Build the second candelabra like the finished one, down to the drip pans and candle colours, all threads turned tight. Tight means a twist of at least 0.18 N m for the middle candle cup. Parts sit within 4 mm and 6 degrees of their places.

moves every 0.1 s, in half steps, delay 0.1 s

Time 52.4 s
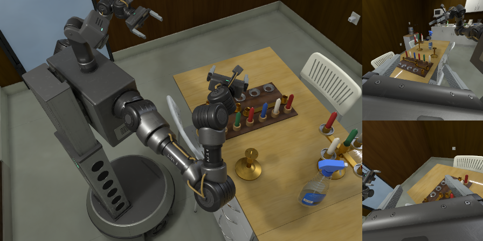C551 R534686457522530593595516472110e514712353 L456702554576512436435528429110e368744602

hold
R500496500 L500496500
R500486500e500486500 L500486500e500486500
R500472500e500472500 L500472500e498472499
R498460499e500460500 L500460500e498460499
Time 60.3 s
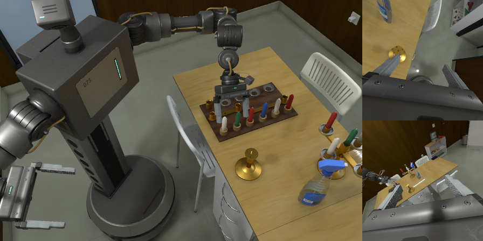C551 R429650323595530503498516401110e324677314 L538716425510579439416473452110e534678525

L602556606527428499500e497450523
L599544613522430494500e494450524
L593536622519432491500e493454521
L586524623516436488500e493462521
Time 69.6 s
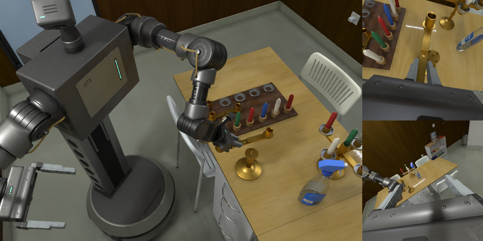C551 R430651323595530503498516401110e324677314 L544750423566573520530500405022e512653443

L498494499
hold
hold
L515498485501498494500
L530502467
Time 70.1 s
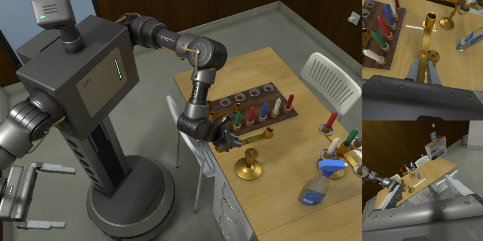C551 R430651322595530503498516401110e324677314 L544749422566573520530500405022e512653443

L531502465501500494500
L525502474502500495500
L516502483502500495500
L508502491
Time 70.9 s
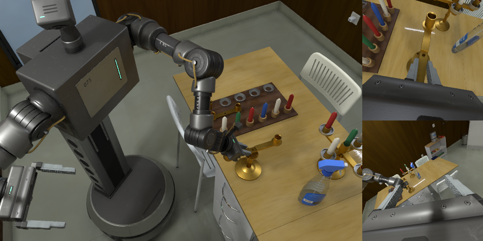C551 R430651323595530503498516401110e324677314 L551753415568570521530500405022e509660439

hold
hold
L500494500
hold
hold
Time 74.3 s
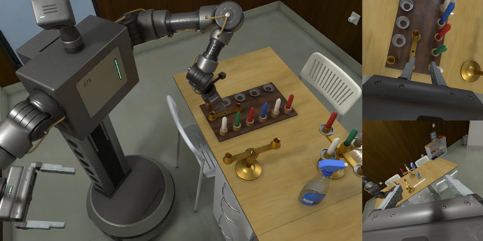C551 R429651322595530503498516401110e324677314 L532760483544589516535500406039e535653496

L504564535498500505500e501578592
L500556515e497568551
L498532504
hold
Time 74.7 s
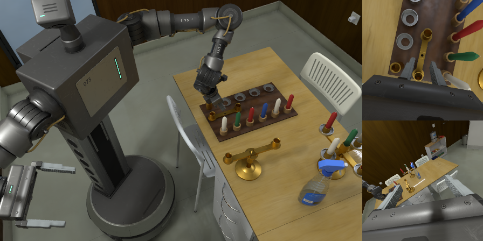C551 R430650323595530503498516401110e323677314 L533774492540591515535500406039e536670515

hold
hold
L500522500
L503544499e496544509
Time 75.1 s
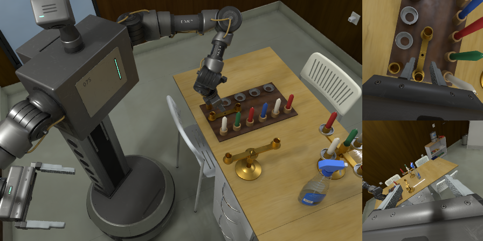C551 R429650323595530503498516401110e323677314 L533775492540590515535500406039e536671516

L500550500e494556519
L499548502e490556522
L500540500498500499500e489546519
L500530500e492532514
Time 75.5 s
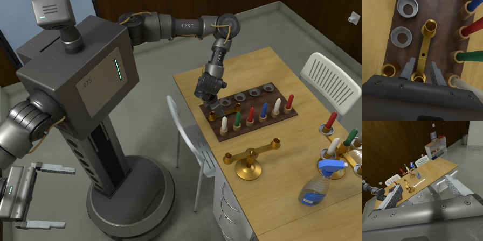C551 R430651323595530503498516401110e324677314 L533785492540590515535501406039e535682518

L499520502e493520510
L498512499
hold
L500502500
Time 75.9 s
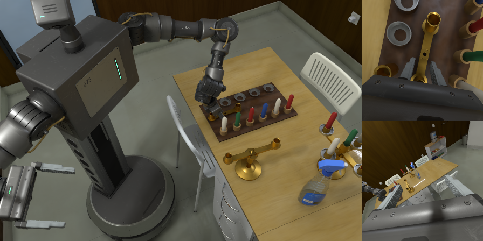C551 R429650323595530503498516401110e324677314 L533790492540590515535500406039e533687520

L500500500500500500461
hold
L500500500
hold
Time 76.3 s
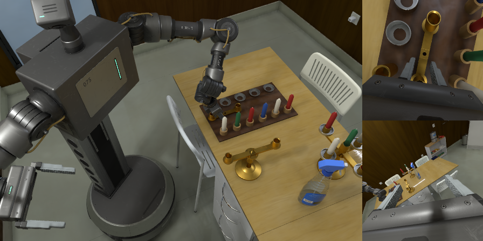C551 R429650323595530503498516401110e323677314 L533790492540590515535500406032e533687520

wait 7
L500502500
hold
hold
L500472500
L502440501
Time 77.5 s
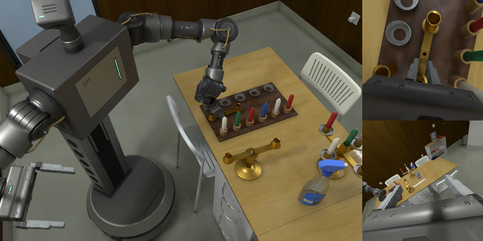C551 R429651323595530503498516401110e324677314 L533790492540591515535500406022e533687520

L506410496
L506396492501502498500e513414486
L513398486501512498500e508404491
L519408482501524498500e501418512
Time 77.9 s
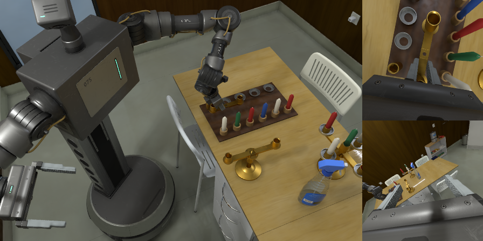C551 R430650323595530503498516401110e324677314 L534771491539591514534500406022e535675521

L525416478501532498500e493436532
L528424477499534497500e488448543
L532428472499536497500e485456544
L535432465500538496500e485462539
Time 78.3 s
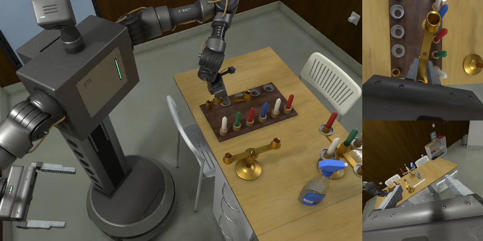C551 R430650323595530503498516401110e324677314 L539755486541591504510500401022e534660527

L537436460500538496500e485470539
L540440459499538497500e484474537
L543444458499536497500e487478525
L544448454499536497500e491492520
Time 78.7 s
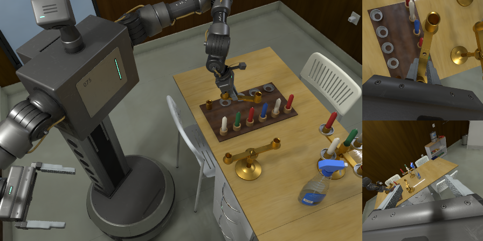C551 R430651323595530503498516401110e324677314 L547742478541591492482499402022e530653536

L543452447499538497500e496496509
L537460440499538497500e501492494
L529468430500538496500e507488475
L517480427500536496500e511494465
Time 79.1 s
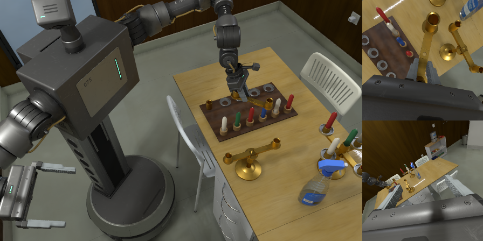C551 R430650323595530503498516401110e324677314 L556733466538590480455499411022e529652538

L503494423499536497500e513500460
L493508422496538498500e513508460
L482520427497538497500
L473528433499536497500
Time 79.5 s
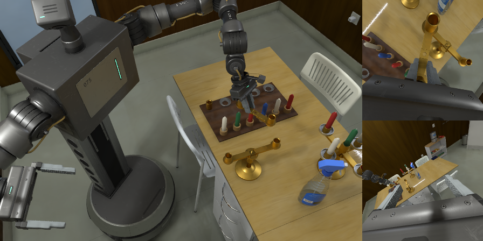C551 R430650323595530503498516401110e324677314 L557734449531590469431499427022e532652529

L466532433498536499500
L465534436498538499500
L464534438499538497500
L466534439499536497500
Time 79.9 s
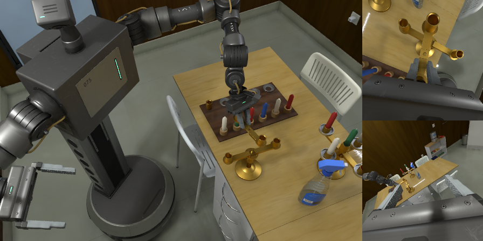C551 R430651323595530503498516401110e324677314 L550742435522590462414500450022e535657520

L469532447496532498500
L475530458496526498500e504520471
L486516478498514499500e502508481
Le501502494
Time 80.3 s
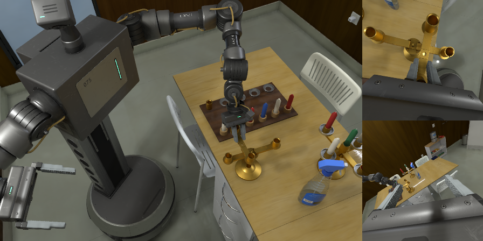C551 R430650322595530503498516401110e324677314 L544750424514589457405500470022e536662511

hold
hold
L497496501
hold
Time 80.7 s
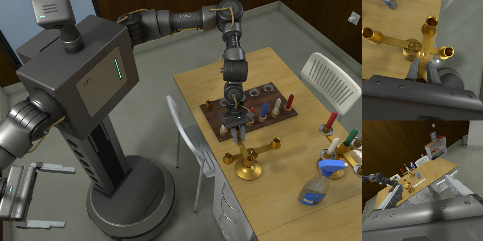C551 R430650323595530503498516401110e324677314 L544750424513590458405500470022e536663510

hold
L499496502496500498500
hold
hold
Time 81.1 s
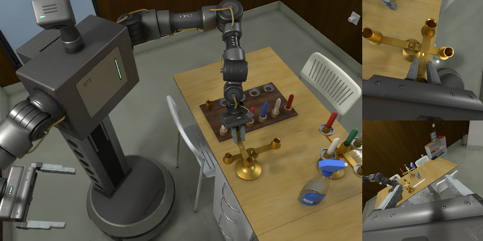C551 R430651322595530503498516401110e323677314 L544750424514589457405500470022e536663511

L500494500
hold
L498494499
L498492499
hold
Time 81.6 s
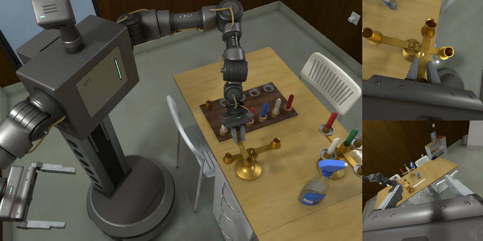C551 R430651322595530503498516401110e323677314 L544750424514589457405500470022e536663511

hold
hold
L500492500490500498500
L500488500481500494500
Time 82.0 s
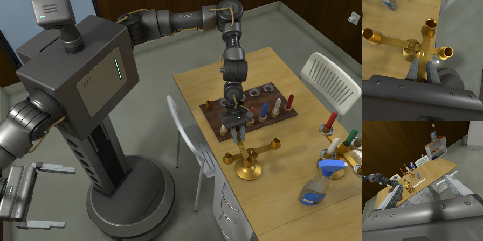C551 R430651323595530503498516401110e323677314 L544749424514589457405500470022e536663511

L499492502475500493500
L497498501476502494500
L499500502486500496500
L500498500495500498500
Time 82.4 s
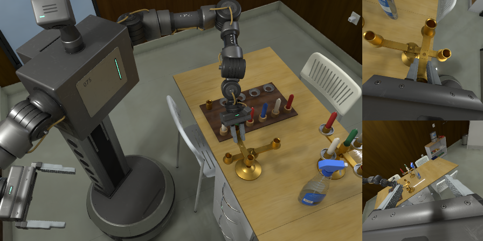C551 R430650323595530503498516401110e324677314 L544749424517581444405499470022e535668520

hold
L498496499
hold
hold
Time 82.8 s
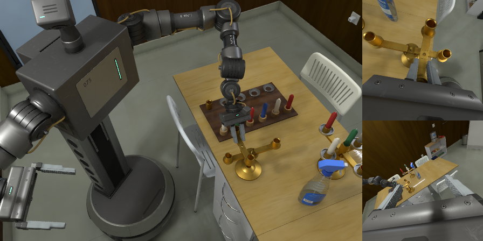C551 R430651322595530503498516401110e323677314 L544749423517580443405500470022e535669521

hold
hold
hold
hold
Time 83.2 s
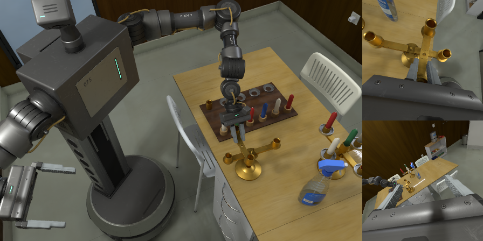C551 R430651323595530503498516401110e323677314 L544749423517580443405500470022e535669521

hold
hold
L497496503
hold
hold
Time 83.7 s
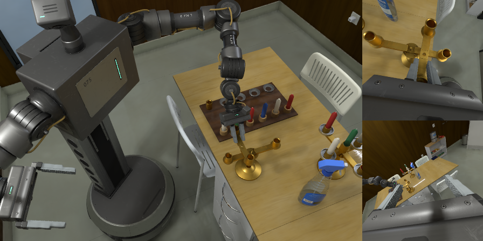C551 R430651323595530503498516401110e323677314 L544749424518580443405500470022e535669521

L500494500
L504496500
L523502497495500498500
L542508494492500499500
L546510494492498499500
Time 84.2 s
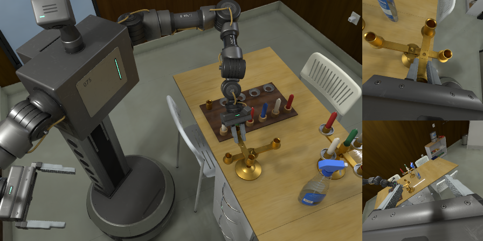C551 R430651323595530503498516401110e323677314 L546750423518579442404500470022e535670521

L537510495493498497500
L523510497
L512510499e501504494
L504508500
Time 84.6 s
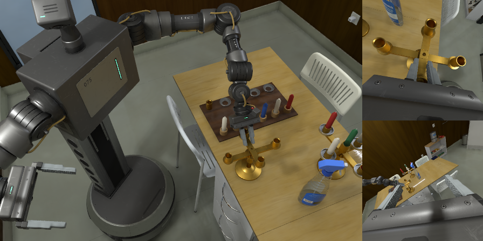C551 R430651323595530503498516401110e324677314 L555753422519577439405499470022e535673521

L502508501
L499506502
L499510502
hold
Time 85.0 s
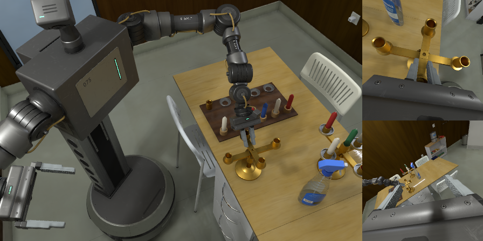C551 R429650323595530503498516401110e324677314 L555756422519577439405500470022e535674520

L498498499
hold
hold
hold
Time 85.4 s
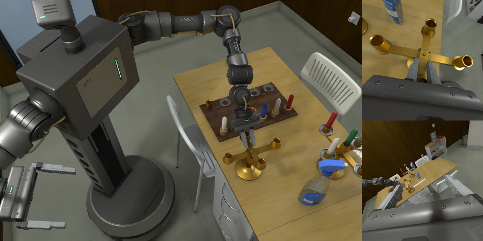C551 R430651323595530503498516401110e324677314 L555757422519577439405500470022e535675520

hold
L501498503
L501500503
L499502502
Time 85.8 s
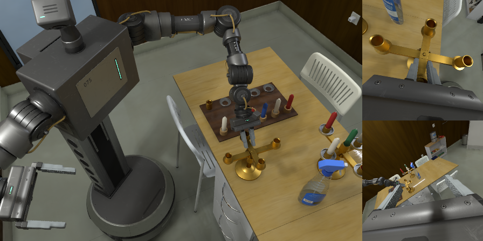C551 R430651323595530503498516401110e324677314 L555757422519577439405500470022e535675520

L499502502
L498502499
L498504499
hold
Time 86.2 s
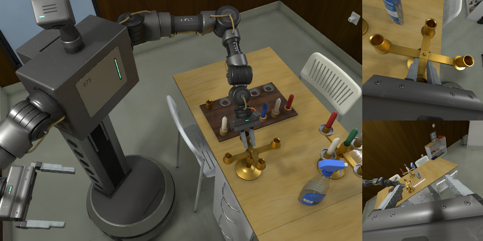C551 R429650323595530503498516401110e324677314 L555757422520577439405500470022e535676520

L496504498
L498506499
L501506498
L500498500
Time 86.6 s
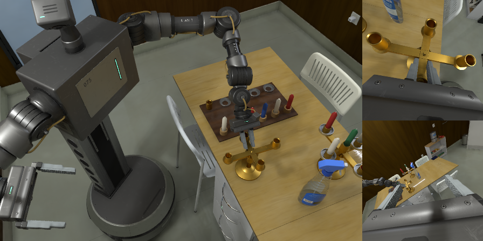C551 R430651323595530503498516401110e324677314 L555759422519577439405500470022e535676520

hold
hold
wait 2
L500502500500500500517
hold
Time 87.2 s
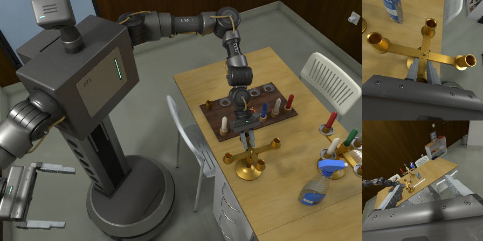C551 R430651323595530503498516401110e324677314 L555759422519577439405500470022e535676520

hold
L500502500
hold
hold
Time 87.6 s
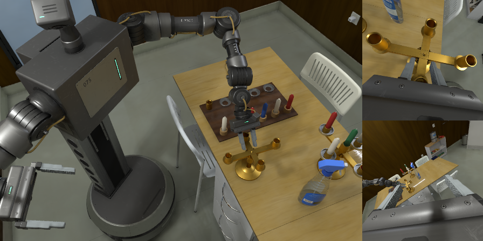C551 R429651323595530503498516401110e324677314 L555759422519577439405500470039e535676519

hold
L499470502
L498440505
L498422519503494503500
